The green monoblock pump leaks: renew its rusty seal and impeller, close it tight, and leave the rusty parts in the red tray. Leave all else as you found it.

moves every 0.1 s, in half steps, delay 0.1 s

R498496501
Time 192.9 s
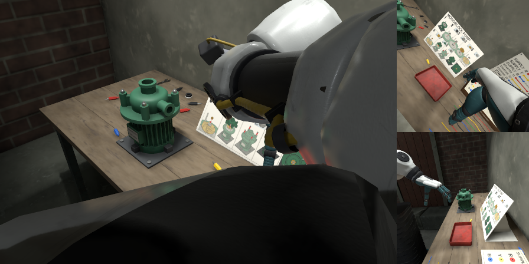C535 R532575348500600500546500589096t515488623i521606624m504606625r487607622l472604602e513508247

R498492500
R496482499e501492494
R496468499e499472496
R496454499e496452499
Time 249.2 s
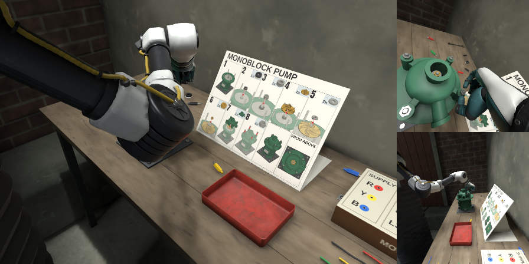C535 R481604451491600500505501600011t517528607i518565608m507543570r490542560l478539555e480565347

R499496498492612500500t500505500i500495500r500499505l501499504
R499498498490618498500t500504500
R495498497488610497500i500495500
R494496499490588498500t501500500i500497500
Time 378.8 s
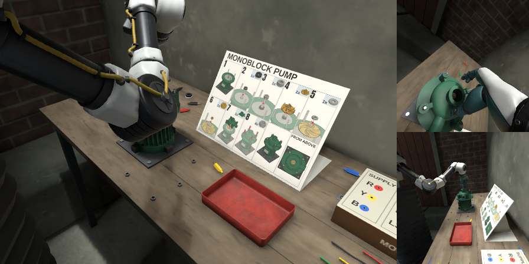C535 R461589452500600500431500572076t515505627i523596627m506596626r490540564l479539558e474565361

R497508497t500494498m500498499
R499510498t500501499i500499499m500495500
R499512498t500504500
R499518498i500497500
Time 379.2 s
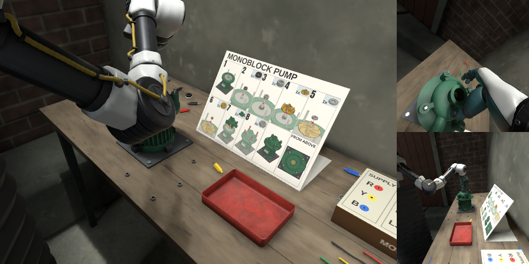C535 R460592452500600500431500572077t515501624i524595626m506592625r490540566l479539560e473566360

R499522498i500496500
R499518498t500505500i500498500m500498499r500500499l500500499
R497508497t500510500i500497500m500495499r500500497l500500497
Rt500501500i500499500m500499500r499500500l501500500
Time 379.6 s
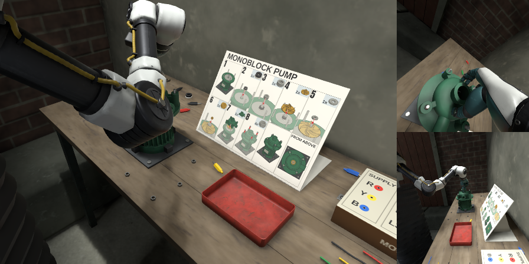C535 R461596452500600500431500572070t515505625i523592626m506589625r490540565l479539559e472567359

Rt500496500m500502501r500500501l500500501
R498496500t500503500i500496500m500495501r500500502
Rt500503500m500495500
Ri500496500m500495500
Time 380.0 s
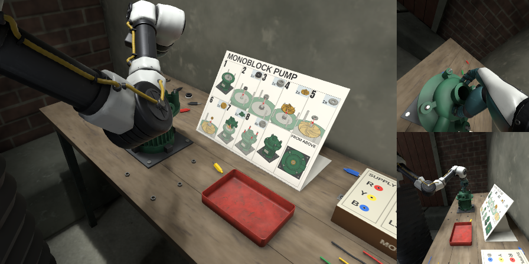C535 R460596452500600500431500572064t515508625i523589626m506585626r490540566l478539559e472567359

Rt500503500i500496500m500495500
Ri500496500m500495500
Rt500503500i500496500m501495500
Rt500503500i500496500m501494500
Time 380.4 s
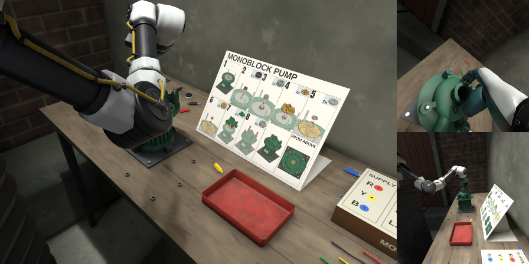C535 R460596452500600500431500572055t515512625i523584626m506579626r490540566l478539559e472567359

Rt500503500i500495500m500494500
Rt500503500i500495500m500494500
Rt500504500i500495500m500494500
Rt500499500i500495500m500499500
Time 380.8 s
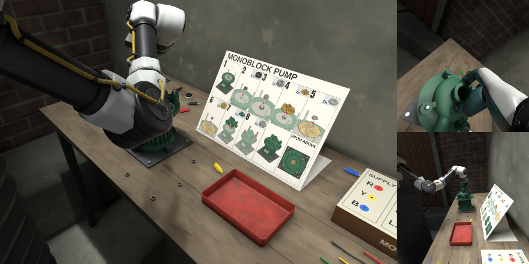C535 R460596452500600500431500572046t515514625i523578626m506573626r490540566l478539559e472567359

Ri500495500
Ri500494500m500500499
Ri500494500
Rt500508499i500497499m500495499
Rt501521497i499491498m499490497r500500497l501500498
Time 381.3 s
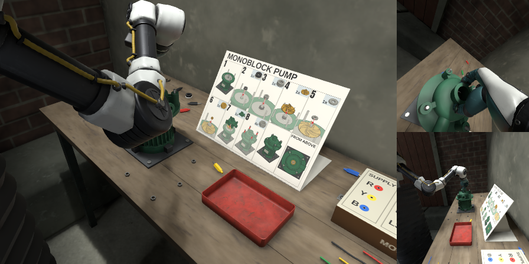C535 R460596452500600500431500572045t515513625i524572626m506573625r490540566l478539559e472567359

Rt502532493i498485496m499485495
Rt502533491i498483495m499484494r500500497l501500497
Rt502533491i498482495m500482494r500500497
Rr500500497l501500498
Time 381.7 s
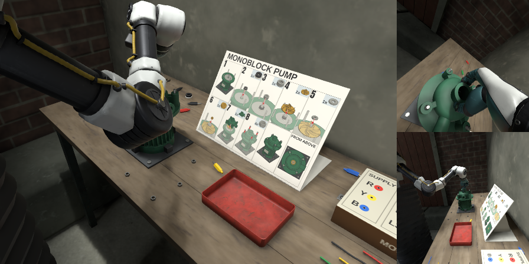C535 R460597452500600500431500572039t516517624i523571625m506571625r490540563l479539557e472568359

Ri498482495r500500497l500500498
Rr500500497l500500498
hold
Rt501532491r500501497l500501498
hold
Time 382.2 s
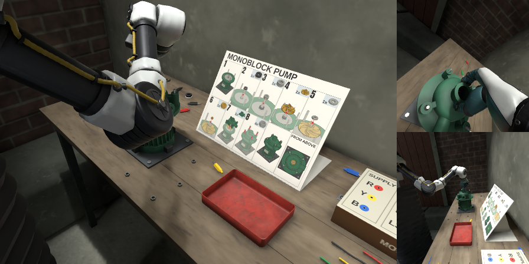C535 R460597452500600501431499572039t516517624i523571625m506571625r490540559l479539554e472567359

R499490498
Rt500532491r499501499l500501499
hold
hold
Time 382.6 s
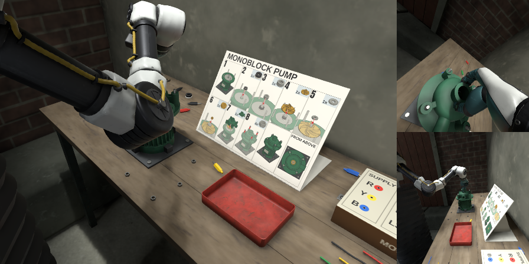C535 R460596452500600500431499572039t516517624i523571625m506571625r490541557l479541552e472567359

R497482497r500501499l500501499
R497472497
R499456498
R497442497
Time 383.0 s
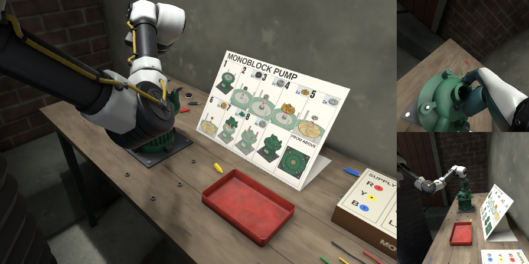C535 R460595452500600500431500572039t516517624i523571625m506572626r490542556l478542551e472567359

R497426495
R497426495498498500500
R497430497
R496436499m499481493r500501500
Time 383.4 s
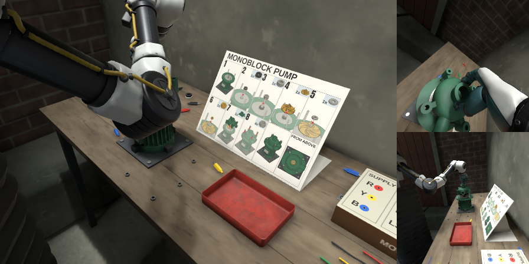C535 R460583452500600500431500572039t516517624i523571625m506572626r490542556l478542551e475564361

R487436501500502500500
R472436505500504500500
R446448511500508498500
R423460518500510498500
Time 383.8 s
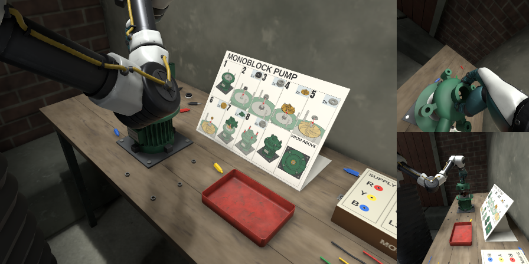C535 R457573453500600500432500574039t513517624i523571625m506572626r490543556l478542551e474561365

R410474521498510500500
R410482523500510500500
R412494521500508500500
R417504520
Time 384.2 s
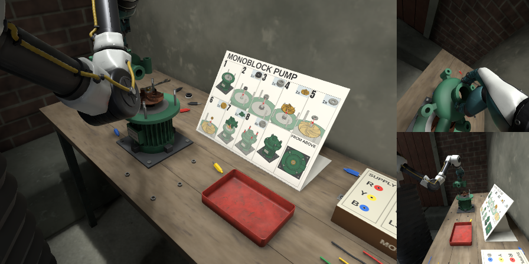C535 R439571458500600500438500578039t513518624i523571625m506572626r490543556l478542551e455567374

R419514521500502498500
R420522521
R425532520
R429540520500498500500t504532491m500480492
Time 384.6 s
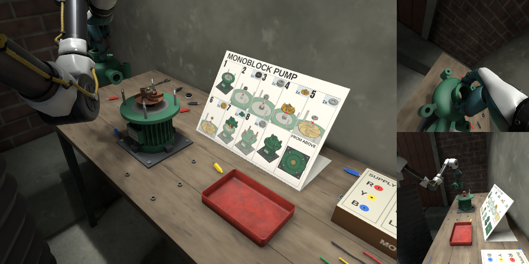C535 R422577463500600500439500579039t513518624i523571625m506572626r490543556l478542551e434570378

R437548519500496500500
R442552519500496500500
R448556518500494498500
R452558519502494499500
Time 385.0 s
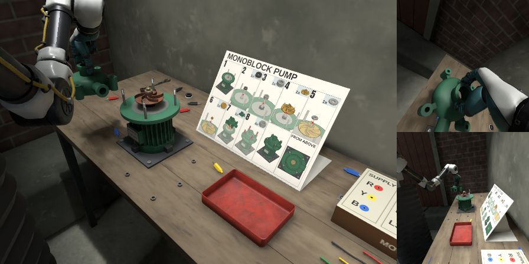C535 R409590467500600499437501578039t515517624i524571625m507571626r490543556l478542551e421571377

R456562520502494500500
R458562518500494500500
R465564518500494500500
R467564518502494500500
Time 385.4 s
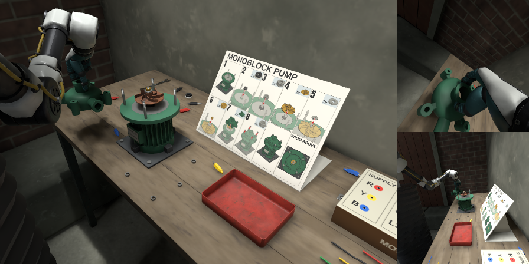C535 R400607472500600499433501575039t515517624i524571625m507571626r490543556l478542551e416570377

R473564516502494499500
R478560515502494499500t503533490i498483495m499482493
R486550507
R494538500
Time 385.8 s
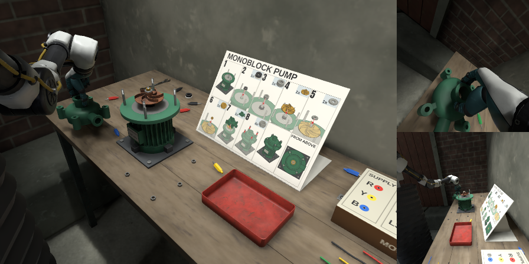C535 R395623476501600499430501572038t515518624i524571625m506572626r490543556l478542551e413566381

R499524498
R500512498
R500506500
R499506498
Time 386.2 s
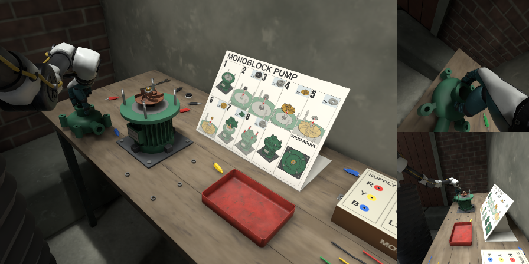C535 R395631476500600500430500572038t515518624i524571625m506571626r490543556l478542551e413565382

R499506498
R499504498
hold
hold
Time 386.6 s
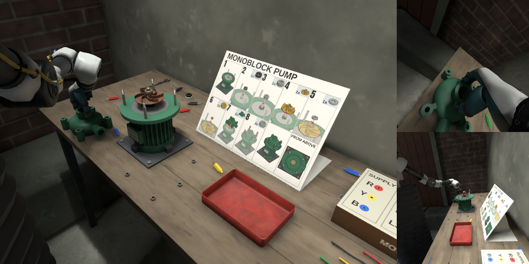C535 R395634476500600501430500572039t515517624i524571625m506571626r490543556l478542551e414564384

R499494496
hold
R499488498500500500500
hold
hold
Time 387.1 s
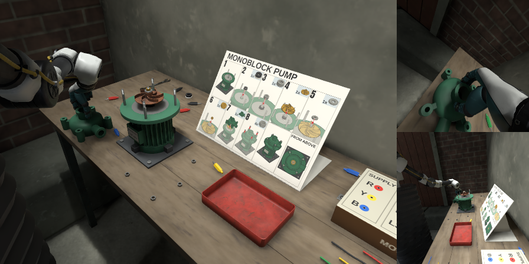C535 R395634476499600501430499572039t515517624i524571625m506571626r490543556l478542551e414564383

hold
R499486496500500500500
hold
R499488498
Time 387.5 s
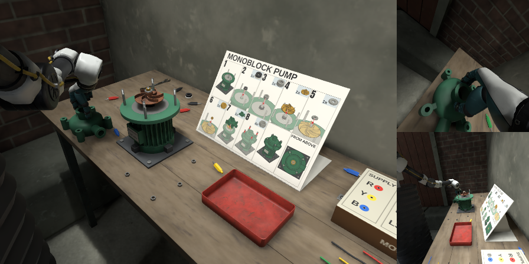C535 R395634476498600502430498572038t515517624i524571625m506571626r490543556l478542551e414565383

hold
Rt502531492i498485496m500484494
R499496498t501516498i499492499m500492498
Rt500499500i500501500m499500500
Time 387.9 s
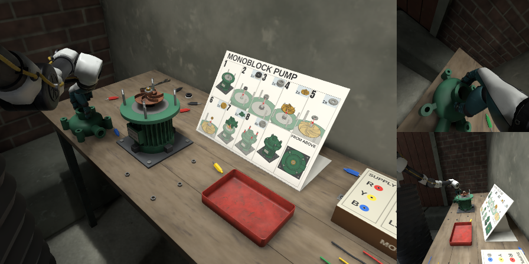C535 R395634476499600502430498572039t515517624i524571625m506571626r490543556l478542551e414565383

Rt500498500i500503500m500502500
R499496498t500497500i500504500m500504500
Rt500491499i500512499m500513499r500498502l500499502
Rt500488499i500514499m500515499r500497504
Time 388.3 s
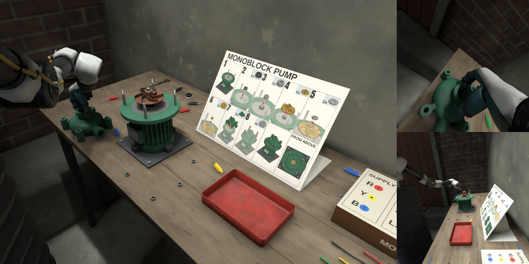C535 R395633476499600502430498572047t515512625i524575625m506575626r490543556l478542551e414564383

Rt500491500i500511500r500498506l501498505
Rt500499500m500504500l501499503
Rr500500503
Rt500503500i500499500r500500502l501499503
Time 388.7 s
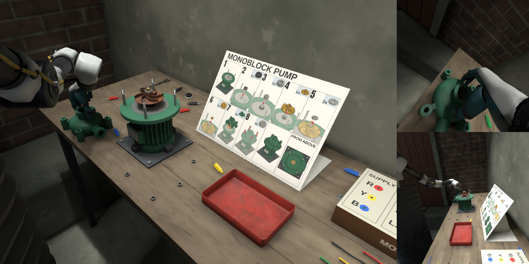C535 R395634476499600501430498572069t515504624i524588625m506588625r490540562l478540556e414564383

R499488498499500498500r500500502
R499474498497500497500r500500502
R497464497t500501500r500500502l500500502
R499460498r500500502
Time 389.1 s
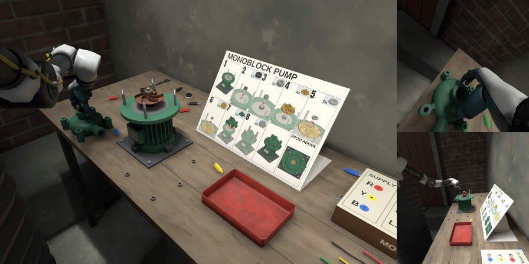C535 R395631476500600500430500572067t515506624i524587625m506588625r490540565l479539558e414564383

R499470498
R499482498
hold
hold
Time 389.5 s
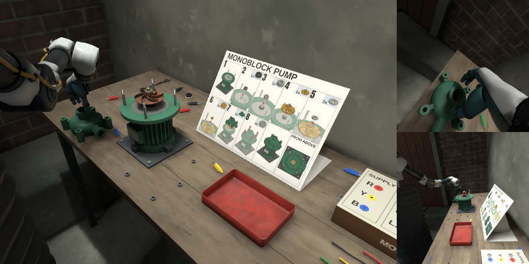C535 R395626476500600500430500572066t515506624i524587625m506588625r490540566l479539560e413565382

hold
hold
hold
R498498500
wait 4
Rt500498501i499504501m500493498
Rt500492501i496510501m499474488
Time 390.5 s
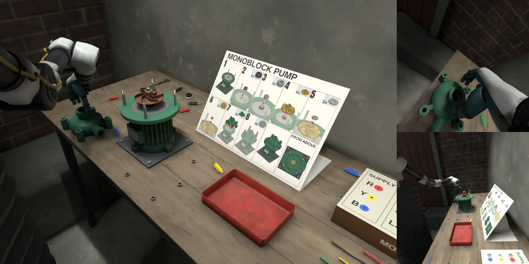C535 R395626476500600500430500572066t515506624i524587625m506588625r490540566l479539560e413565382

Rt500486500i494515499m499462470
Rt500485498i494512498m500467458
Ri495508498m501483467
Ri498503499m501495484
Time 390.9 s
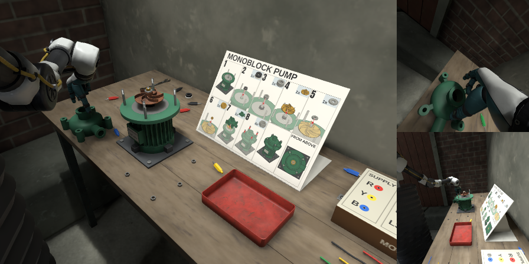C535 R395626476500600500430500572068t515493624i518602625m505548595r490540566l479539560e413565382

Ri499501500m501498493
Rm500500495
hold
R499494496500502500500t500502501i499498501
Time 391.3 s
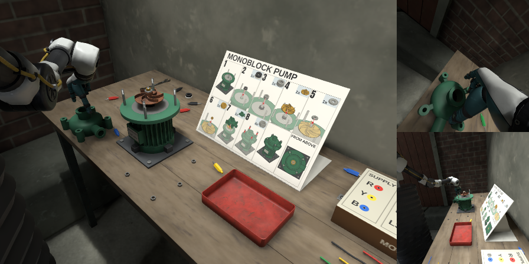C535 R395626476500600500430500572071t515488623i516605624m506543576r490540566l479539560e413565382

R508488494500510500500
R517482490500520500500t500505501i500495501
R529476484500532500500
R535470482500540500500t500504501i500498500
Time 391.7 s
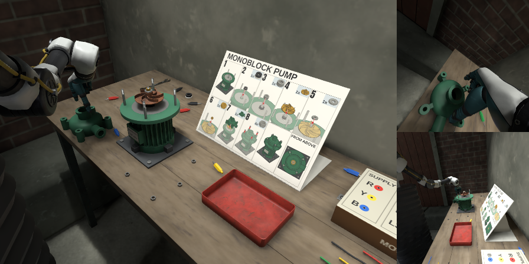C535 R397625475500600500436500577066t515491624i515601625m506544574r490540566l479539560e414568380

R540466481500544500500t500508502i500496501m500500499r500500499l500500499
R540464481500544498500t500505500i500501499m501500500r499500500l501500500
R540464481500544498500i500503498r499500500l500500501
R540464481500542500500i500499498r500500501l500500501
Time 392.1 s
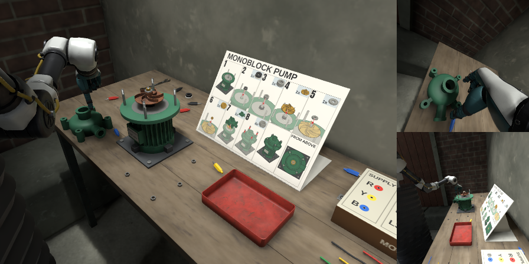C535 R406618472500600500462500593055t515499626i515593627m506544574r490540566l479539559e414575371

R544464482500544500500t500501500i500500499m499500500
R546464481499544498500t500507501i500499500m499500499r500500499l500500499
R544466480499544498500t500505500i500500499m499500500r500500499
R544464480500544500500i500495496
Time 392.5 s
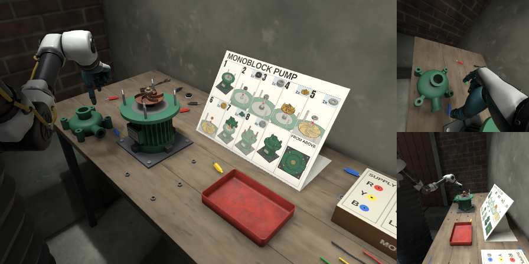C535 R415611468500600500494500600053t515501625i515593626m506544574r490540566l479539560e414578366

R544464480500542500500t500501498i500494493m500500501
R546464481500542498500t500503494
R547466479499544498500t500504492i500497493
R547466479498544500500i500496492
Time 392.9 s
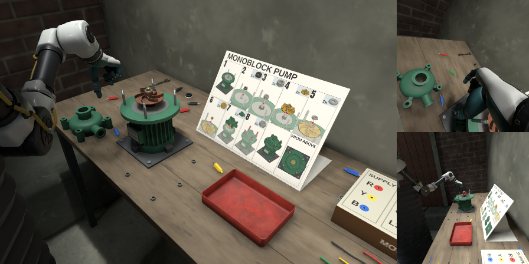C535 R425604464500600501526500597044t516506623i516586620m506544574r490540566l478539559e415579364

R546466481500544500500t500505491i500496493
R547468479500542498500t500508498i500494500m500500499
R548468479499542498500t500515496i501487499m500500497r500500497l501501498
R551468478498544500500t500504494i500496495m501500500r500500501l501500500
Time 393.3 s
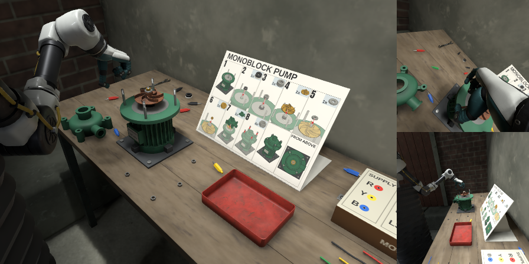C535 R435598460500600500555500584035t516512613i516581613m506544574r490540566l478539559e417579365

R548472479500544500500t500499493i500501493m500500501r500500501
R548474479500544500500t500496495i500504496
R548478479498542500500t501501498i501498499l500500501
R551482478499542498500i501496499
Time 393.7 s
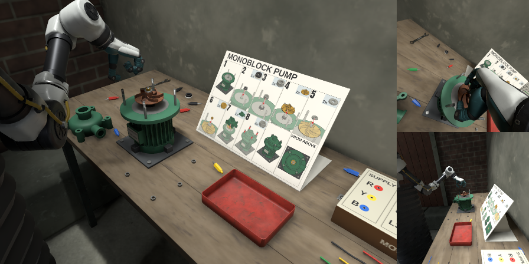C535 R446593456499600500579500561028t516517607i516577608m506544574r490540566l479539559e421578368

R548488479500544498500t501508499i501491498m500500497r500500498l500500498
R546492481500542500500t501511500i501490500m501500500r500500501l501500500
R537498484500532500500t500503500i500498500m501500500r500500499l500500499
R524500487500520500500t500506498i501494498m500500498r500501498l500501499
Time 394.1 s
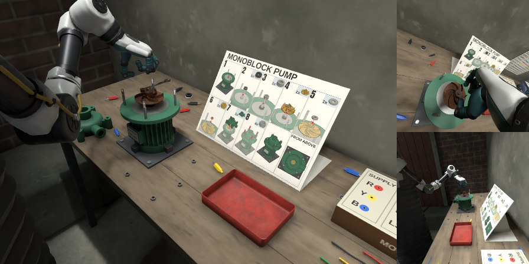C535 R457591452500600500594500533016t517524606i517568606m506544573r490540565l479539558e427576371

R510500492498510500500t500499500i500498501m500500501r500500501l500500501
Rt500501501
Rt501501501m500500502
Rt501503499i501496498r500500499l500500499
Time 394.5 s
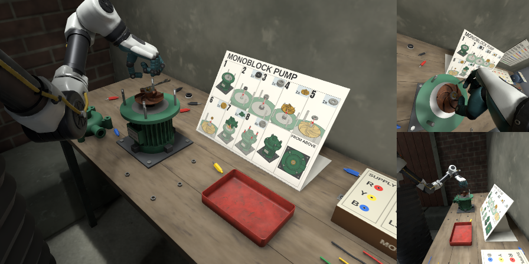C535 R461591451500600500597500524012t517527606i518565608m507544574r490540566l479539559e429575372

Rt500502500i500499500r500500499l500500499
Rt500504499i500496499m500500499
Rt500500501i500502501m499500500r500500501l500500501
hold
Rm500500501
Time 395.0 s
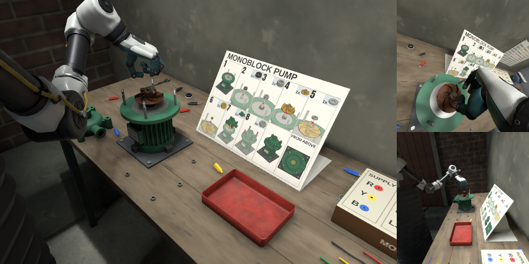C535 R461591451500600499597500524007t517531606i518562607m506544574r490540566l479539559e429575372

R499498498
R498510500502496499500
R498526500502490499500
R499534498500488500500
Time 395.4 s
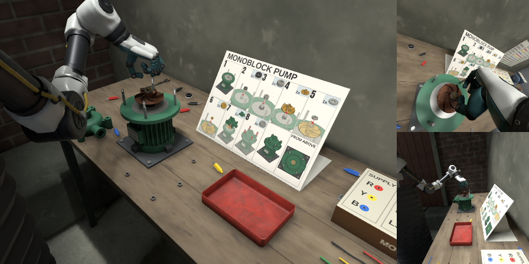C535 R461592451500600500597500525009t518530607i518564608m506543574r490540566l478539560e429576371

R499534498500490500500
R499528498
R499522498
R499510498
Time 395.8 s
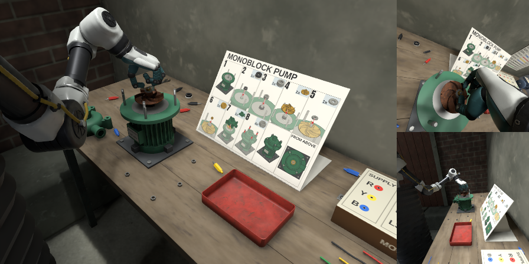C535 R461600451500600500595500532009t518530607i518564608m506543574r490540566l478539560e430578367

hold
hold
R497496497500498500500
hold
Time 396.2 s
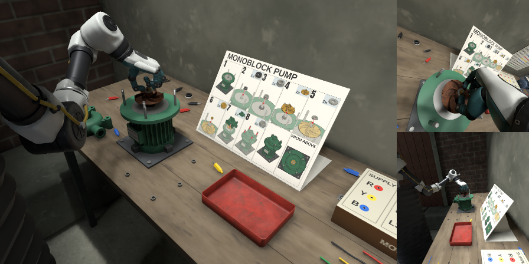C535 R461602451500600500595500532009t518530607i518564608m506543574r490540566l478539560e430579367

R499496498
Rt500505500i500495500
hold
Ri500495500
Rt500502500i501495500
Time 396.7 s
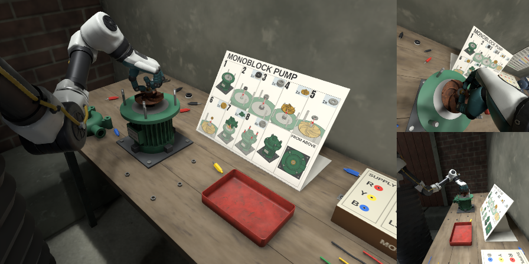C535 R461602451500600500595500533004t518533607i518561608m506543574r490540566l478539560e430579366

Rt500497500i501495500
Rt500500498i500497498
Rt501508495i501492495m500500497r500500497l501500498
Rt502515492i503487491
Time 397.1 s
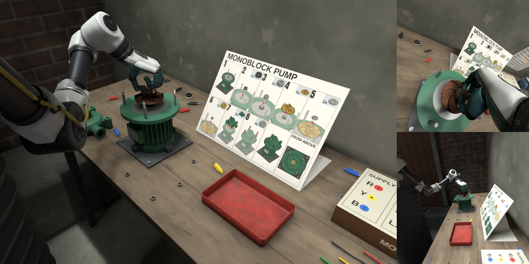C535 R461602451500600500595500532002t518533606i518557608m506543574r490540566l478539560e430579367

R496496499500498500500t502516491i503485490m500500497r500500497l501500497
R496496499500488500500t502517491i504483490m500500497r500500497l501500497
R498496500500474500500i504483489m500500497r500500497
R498498500500466500500m500500497r500500497l500500498
